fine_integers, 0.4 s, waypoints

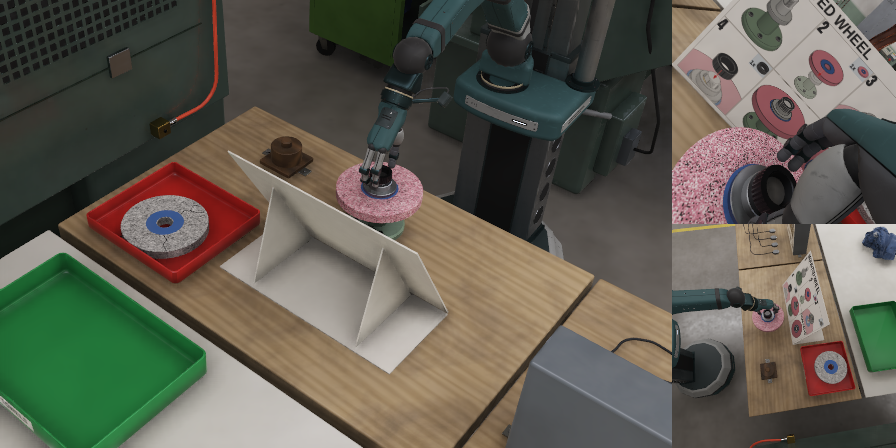R 727 54 145, 0 0 -100, 100 6 0, 61, tips 15 8 124, 21 84 126, 4 84 126. Base. Camera 1902 752 1180, -62 -43 -65, -59 81 4
72651,5445,14475,-21540,-22860,23,6086,1514,843,12448,2120,8414,12554,354,8444,12558,0,0,0

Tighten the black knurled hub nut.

74340,6629,14221,-21391,-23001,22,6254,1517,813,12445,2112,8538,12540,357,8683,12554,4,0,-1
